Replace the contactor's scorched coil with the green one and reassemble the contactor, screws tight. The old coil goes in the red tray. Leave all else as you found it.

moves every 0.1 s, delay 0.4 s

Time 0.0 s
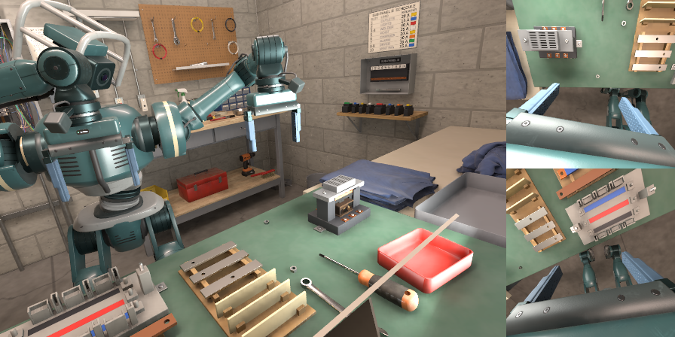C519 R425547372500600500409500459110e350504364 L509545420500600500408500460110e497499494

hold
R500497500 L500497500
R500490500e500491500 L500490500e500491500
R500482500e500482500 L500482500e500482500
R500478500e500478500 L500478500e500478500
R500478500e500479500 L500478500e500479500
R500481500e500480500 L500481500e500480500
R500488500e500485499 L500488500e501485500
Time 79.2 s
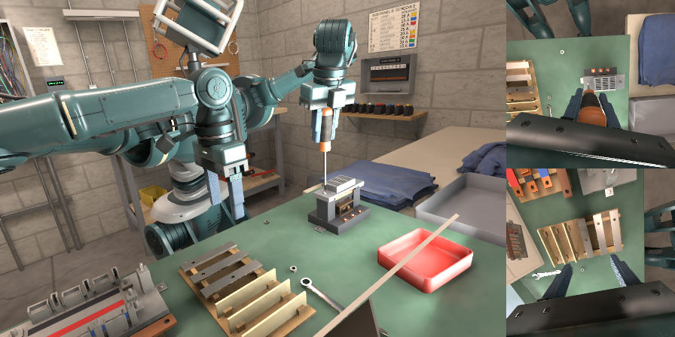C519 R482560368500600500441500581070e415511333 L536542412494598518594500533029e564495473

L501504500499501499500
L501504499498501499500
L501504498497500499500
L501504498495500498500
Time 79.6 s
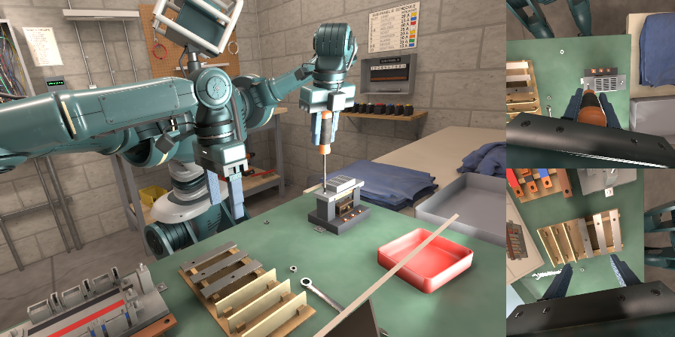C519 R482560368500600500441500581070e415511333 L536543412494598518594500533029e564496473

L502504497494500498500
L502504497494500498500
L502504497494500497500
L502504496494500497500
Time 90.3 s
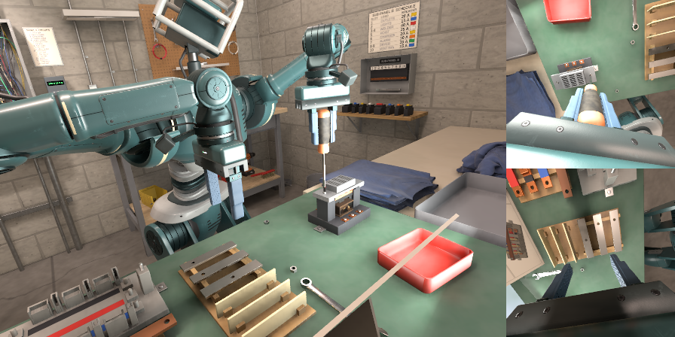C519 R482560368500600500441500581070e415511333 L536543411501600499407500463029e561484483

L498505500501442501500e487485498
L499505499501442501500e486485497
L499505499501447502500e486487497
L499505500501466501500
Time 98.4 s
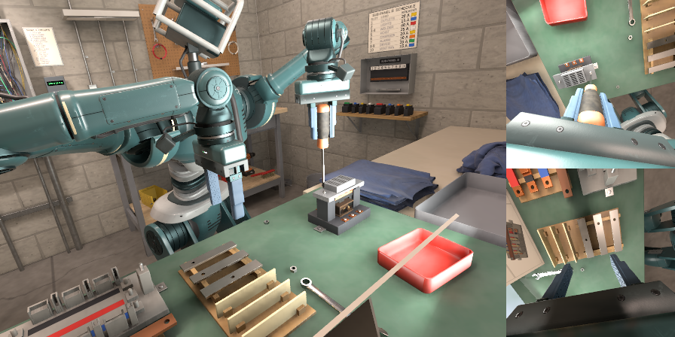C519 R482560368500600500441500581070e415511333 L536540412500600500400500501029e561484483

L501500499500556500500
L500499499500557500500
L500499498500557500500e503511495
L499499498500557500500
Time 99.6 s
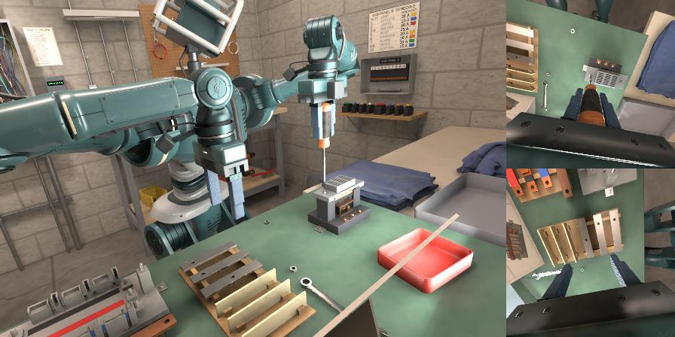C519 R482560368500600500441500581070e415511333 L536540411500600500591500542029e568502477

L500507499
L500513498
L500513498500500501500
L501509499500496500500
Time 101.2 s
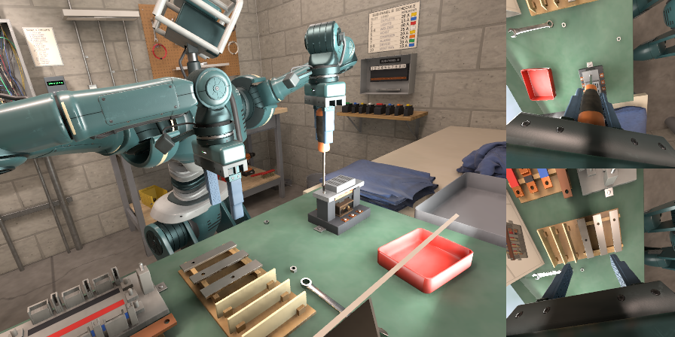C519 R482560368500600500441500581070e415511333 L537542411499600498459501591029e567495481

L500509503503442500500e493487500
L499509503503442501500e492487499
L498509503503442501500e491487498
L498509502504442501500e491487497
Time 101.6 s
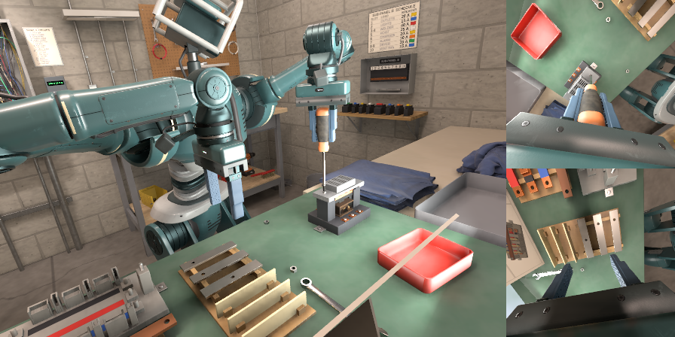C519 R482560368500600500441500581070e415511333 L536542412500600497404501527029e564489483

L498509501503443502500e490487496
L498508501503443502500e490487497
L497508501502442502500e489487497
L498508500502442503500e488486497
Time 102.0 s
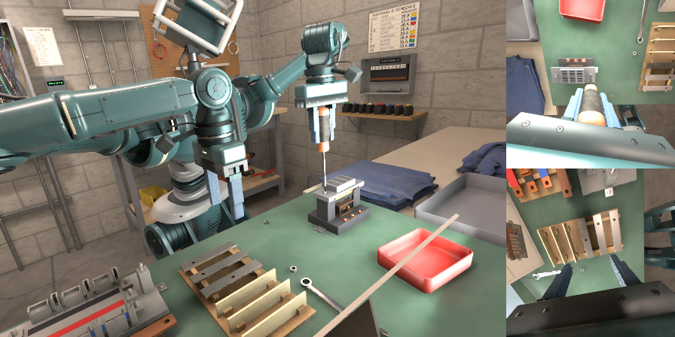C519 R482560368500600500441500581070e415511333 L536542412501600498418500443029e560482483

L498508499502443503500e487487496
L498508499501446502500e487488496
L499508500501467502500e493494498
L499508501501488502500
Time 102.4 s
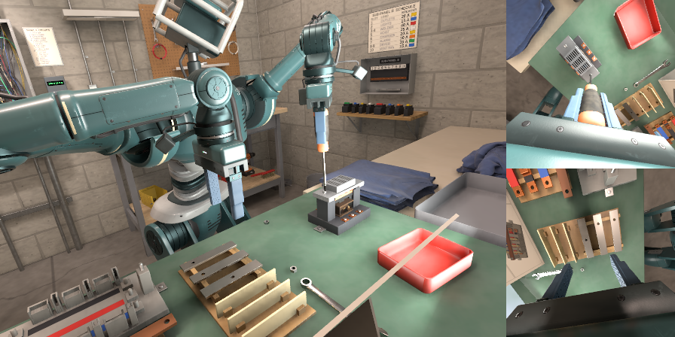C519 R482560368500600500441500581070e415511333 L535542411502600499480499402029e556477483

L499508501
hold
L499507501
L499502501
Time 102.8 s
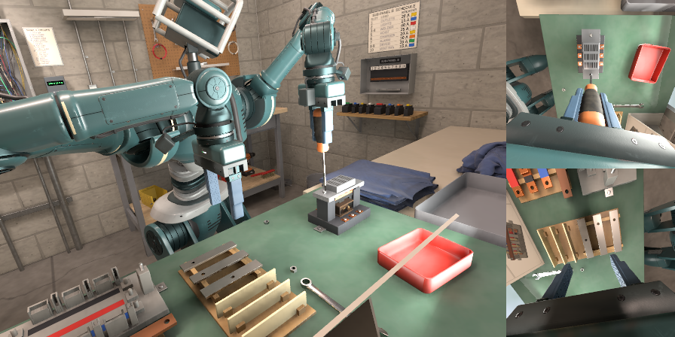C519 R482560368500600500441500581070e415511333 L535542411502600500541499409029e550471482

L499496501501504502500
L500494502501524501500
L500495502500546500500e513512502
L501498502500555500500e514514502
L501500502500556500500
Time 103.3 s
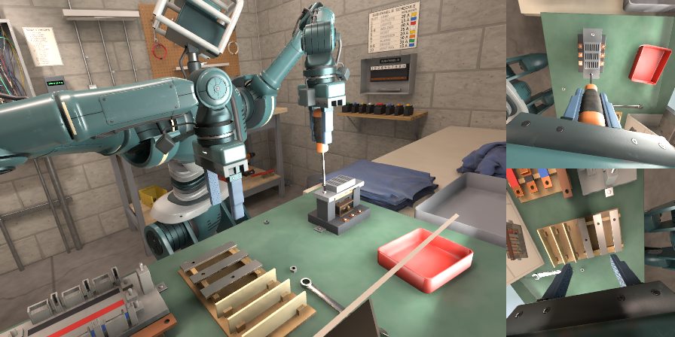C519 R482560368500600500441500581070e415511333 L535542411500600500540500408029e550471482

L501500502500557500500e513516500
L501499502500557500500
L501499502500556500500e510515500
L502500501500556500500
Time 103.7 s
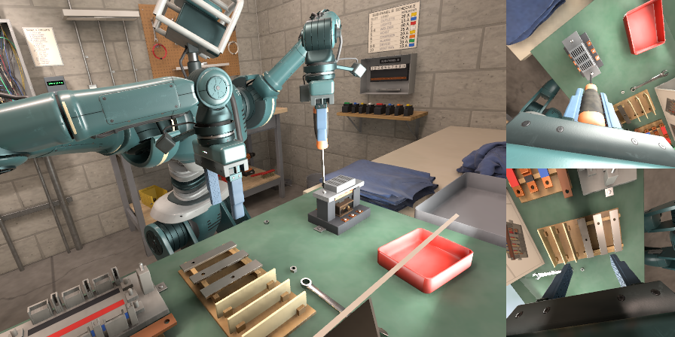C519 R482560368500600500441500581070e415511333 L535541412500600500463500407029e557478483

L502500500500557500500e509514498
L502500500500557500500
L502499500500556500500
L502499500500557500500e506514497
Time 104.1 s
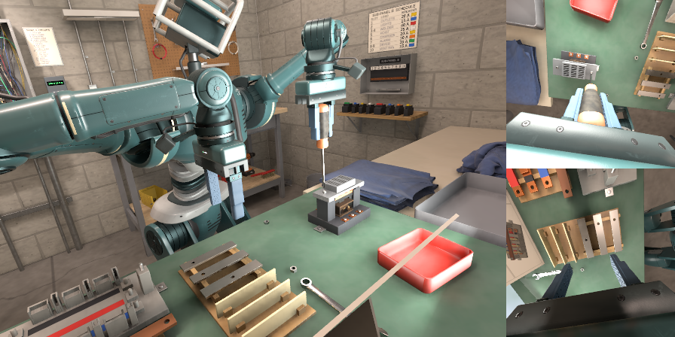C519 R482560368500600500441500581070e415511333 L536540413500600500409500458029e561483483

L501500499500557500500
L501500498500557500500e504512496
L500499498500557500500
L500499498499557500500e504512496
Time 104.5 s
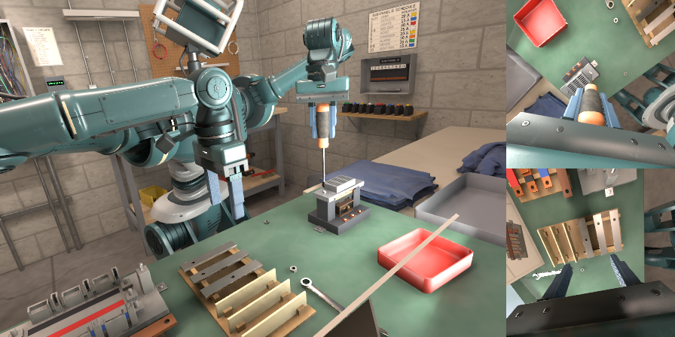C519 R482560368500600500441500581070e415511333 L537540413500600500415500552029e565491482

L500500499500557500500
L500500499500557500500e502510495
L499499498500557500500
L498499498499556500500
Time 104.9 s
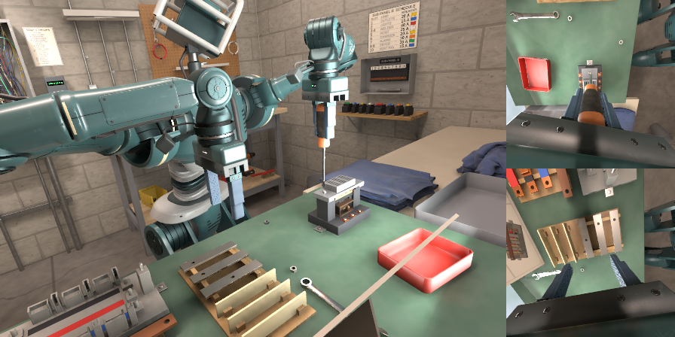C519 R482560368500600500441500581070e415511333 L537540412500600500475500597029e567495480

L497500499499556500500e501504498
L498500500500553500500e499495501
L499499500500533500500
L500499500500511500500
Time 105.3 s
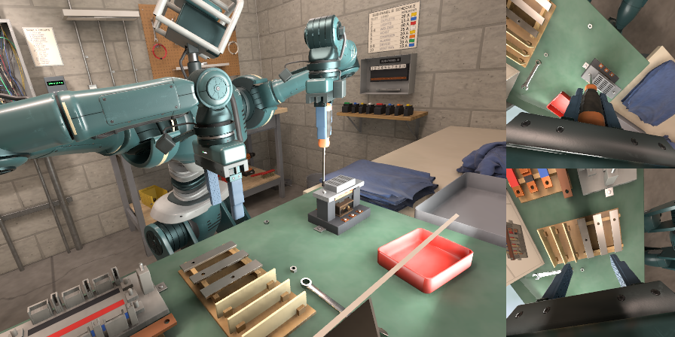C519 R482560368500600500441500581070e415511333 L537539411500600500566500575029e568502477

L500500500
hold
L500501499
L501506497
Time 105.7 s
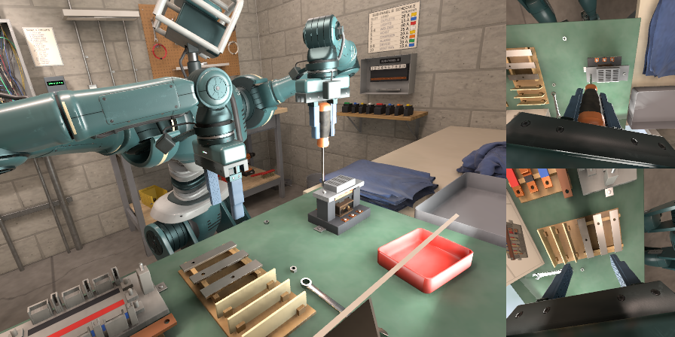C519 R482560368500600500441500581070e415511333 L536539411500600500594500533029e568501477

L502511495
L501512496
L500509499500496500500
L501507500500476500500e500497503
L503506501500454500500e500493506
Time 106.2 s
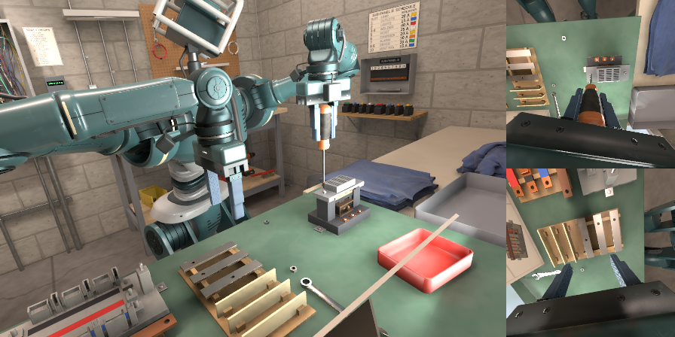C519 R482560368500600500441500581070e415511333 L537542410500600500594500533029e568503476

L503506502500445500500e499491506
L503506502500443500500e499492506
L502506503500443500500e499492506
L502506503501442500500e498490506
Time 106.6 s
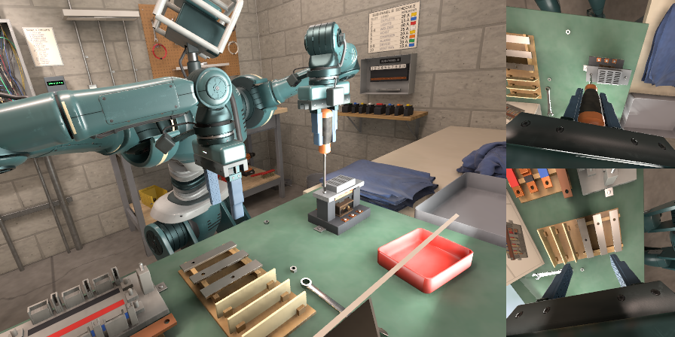C519 R482560368500600500441500581070e415511333 L537543410500600500577500564029e568501477

L501506503501442500500e497489505
L501506504501442500500e497490505
L500506504501442500500e496489505
L499506504501442500500e495488504
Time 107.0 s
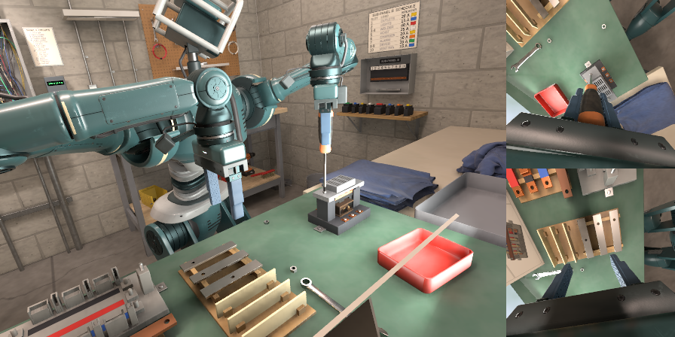C519 R482560368500600500441500581070e415511333 L538543411500600499501501600029e567496480

L498505503502443500500e494487502
L498505502502443500500e494487501
L497505502502442500500e493486501
L497505502501442500500e491485501
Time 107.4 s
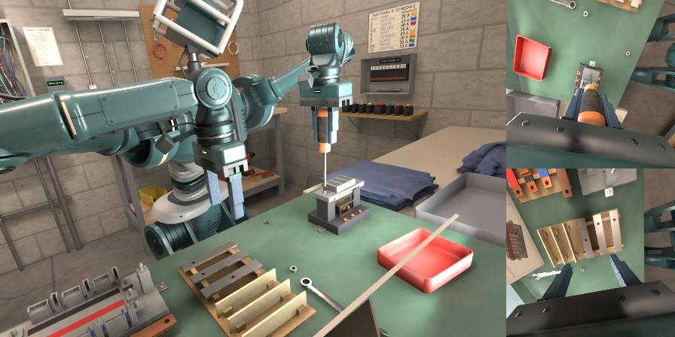C519 R482560368500600500441500581070e415511333 L537543412500600499431501572029e566492482

L497505501501442501500e490485500
L497505500501443501500e489485499
L497505499502443501500e488485497
L497505499501442501500e487485497
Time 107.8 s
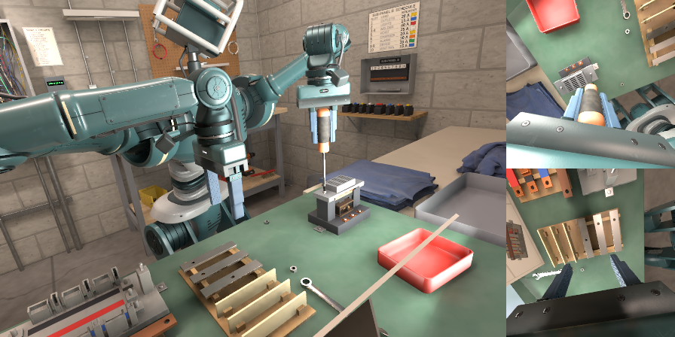C519 R482560368500600500441500581070e415511333 L536543412501600499401500483029e561484483

L497505499501442501500e487485498
L498505498501443501500e486485497
L499505497501443502500e485485496
L499505497500446502500e485486497
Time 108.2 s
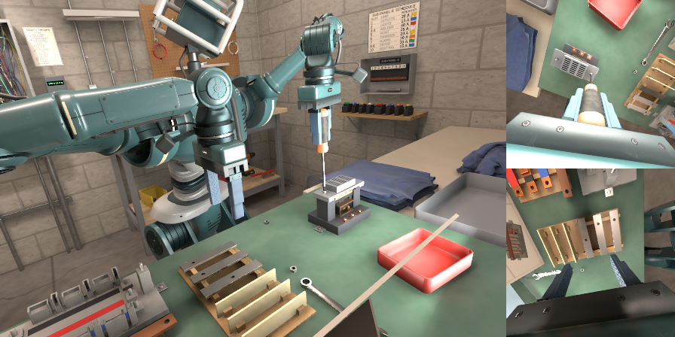C519 R482560368500600500441500581070e415511333 L535543412501600499440500420029e557478483

L499505499500467501500
L499505500500488501500
L499505500
hold
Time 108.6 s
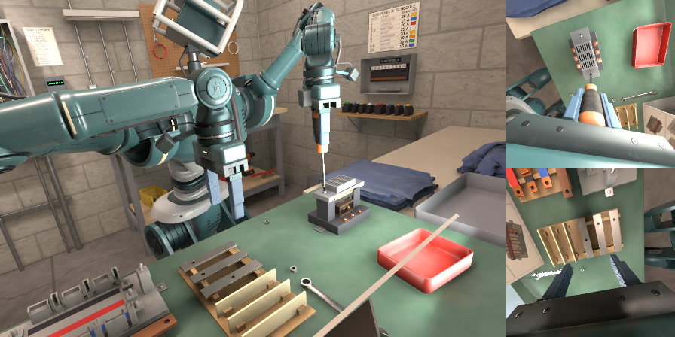C519 R482560368500600500441500581070e415510333 L535543410501600500532500405029e549469482

L499504500
L499498500
L499493501500504501500
L499492502500524501500
L500496503500546500500e514513503
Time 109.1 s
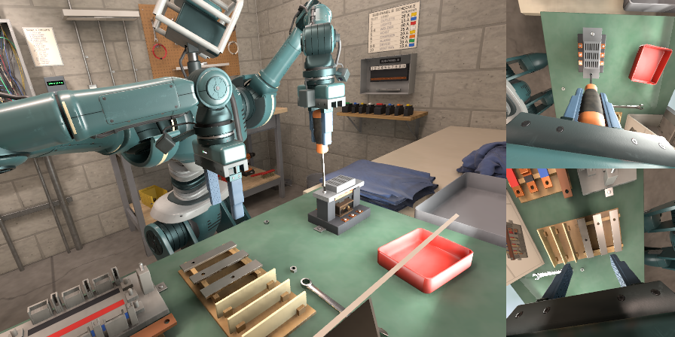C519 R482560368500600500441500581070e415511333 L535543410501600500541500409029e548468481

L501499503500555500500e515515503
L501499503500556500500
L501499503500556500500e515516501
L502500503500557500500
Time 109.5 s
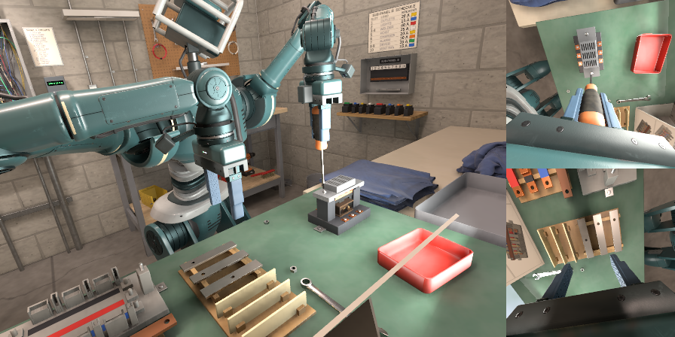C519 R482560368500600500441500581070e415511333 L535541411500600500506500400029e551471483

L502500503500557500500e513516500
L503500502500557500500
L503499501500557500500e509515498
L503500500500556500500
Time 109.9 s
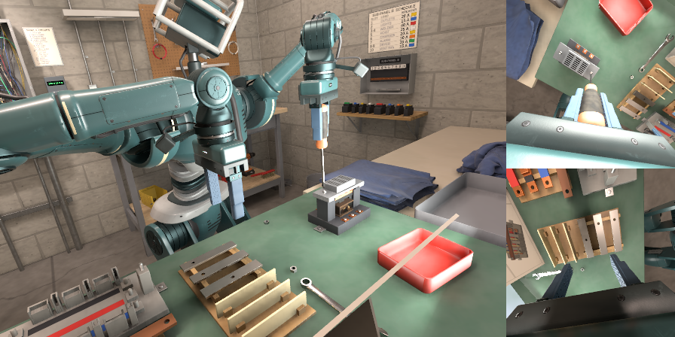C519 R482560368500600500441500581070e415511333 L535540412500600500427500431029e558479484

L503499499500557499500
L502499499500557499500e506513496
L502500499500557500500
L502500498500557500500e505512496
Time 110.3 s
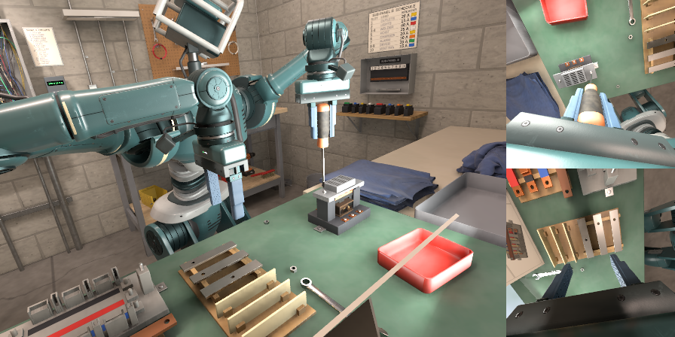C519 R482560368500600500441500581070e415511333 L536540413500600500400500501029e562484484

L501500497500556500500
L500499497500556500500
L500499498500557500500e503511494
L499500498500557500500
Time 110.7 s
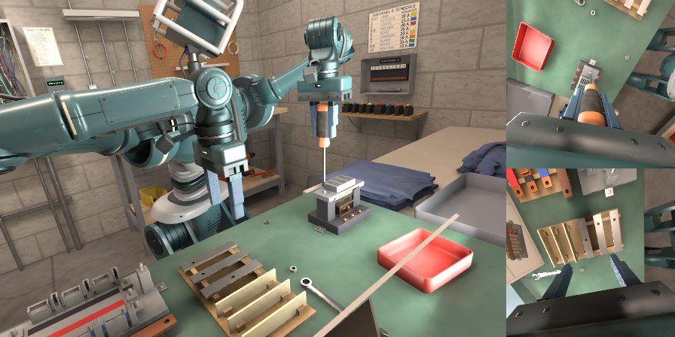C519 R482560368500600500441500581070e415511333 L538540412500600500445500584029e566492482

L498500497499557500500e502510494
L498499498500557500500
L498499499500557500500
L497499499500553500500e501508495
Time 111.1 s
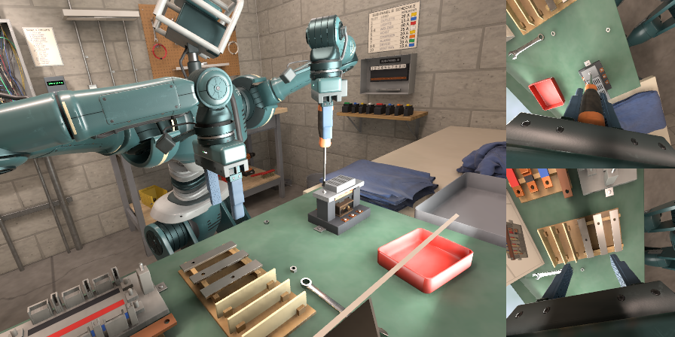C519 R482560368500600500441500581070e415511333 L538540411500600500518500598029e567496480

L498500499500532500500
hold
hold
L500500500500500500500
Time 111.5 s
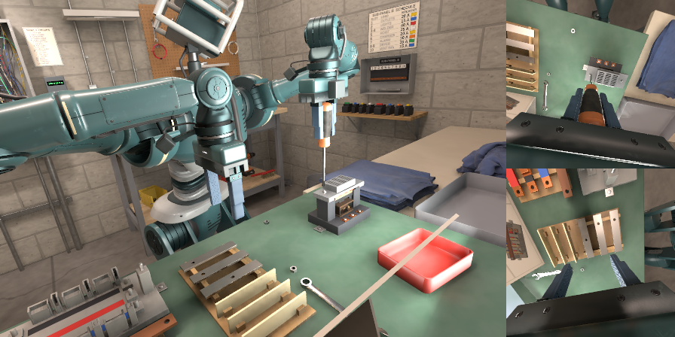C519 R482560368500600500441500581070e415511333 L536539410500600500591500542029e568502476

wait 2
L501505499
L502511497499501500500
L502512498
L501509499500496500500
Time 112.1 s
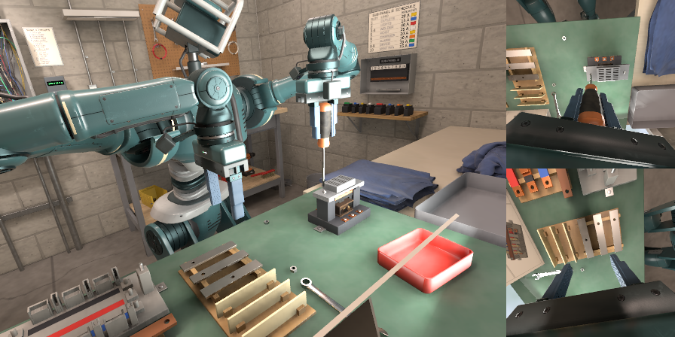C519 R482560368500600500441500581070e415511333 L536539410500600500594500533029e568502476

L501506500500476500500
L503506501501454500500e500494505
L503506502500444500500e499491506
L503506503500443500500e499491507
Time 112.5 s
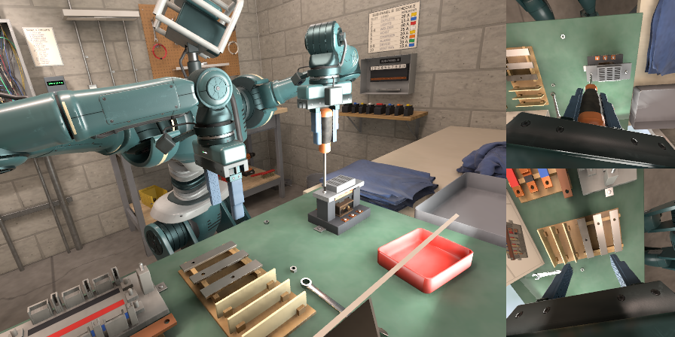C519 R482560368500600500441500581070e415510333 L537543409500600499594500533029e569505476

L502506503501443500500e499491506
L502506503501442500500e499492505
L501506503501442499500e498490505
L500506504501442499500e497489505
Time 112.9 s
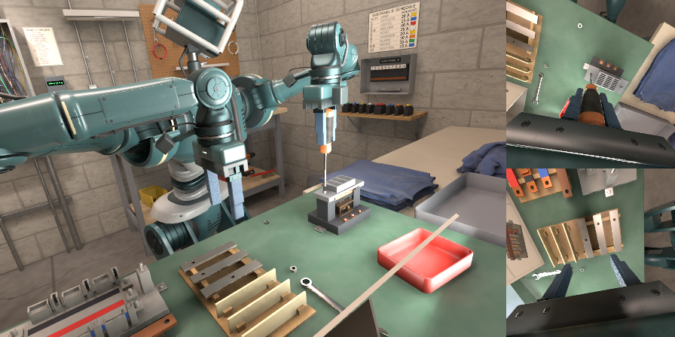C519 R482560368500600500441500581070e415511333 L537543410500600499553501585029e568501479

L500505504501442499500e496488504
L499505503501442500500e496488503
L499505503501443500500e495488502
L498505503502443500500e494487502
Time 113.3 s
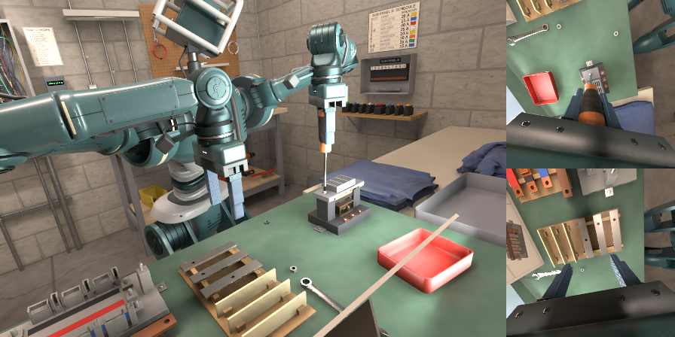C519 R482560368500600500441500581070e415511333 L538543411500600499469501595029e567496481

L497505502502442500500e493486501
L497505501502442500500e492485500
L497505501502442500500e491485499
L497505500501442500500e490486499
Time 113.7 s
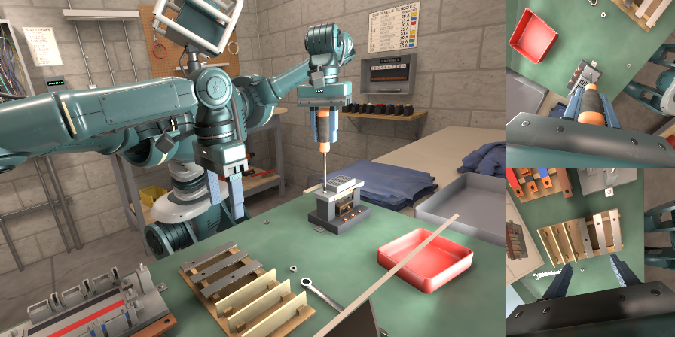C519 R482560368500600500441500581070e415511333 L537543412500600499407500538029e565490483

L497505499501443500500e490486498
L498505498501443501500e489485497
L498504498501442501500e488485497
L498504498501442501500e487485498
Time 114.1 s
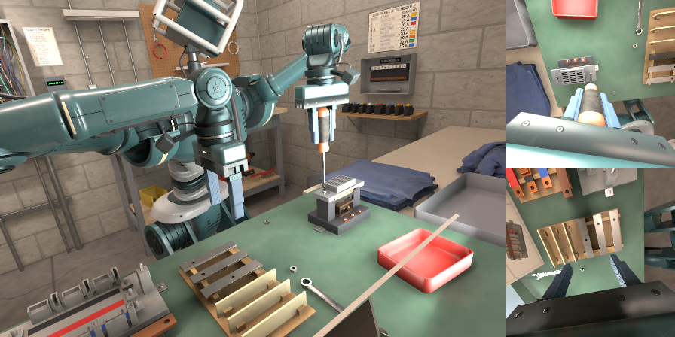C519 R482560368500600500441500581070e415511333 L536543412500600499407500462029e562485483

L499504497501442501500e485484497
L500504497501446501500e486486497
L500504499500466501500
hold
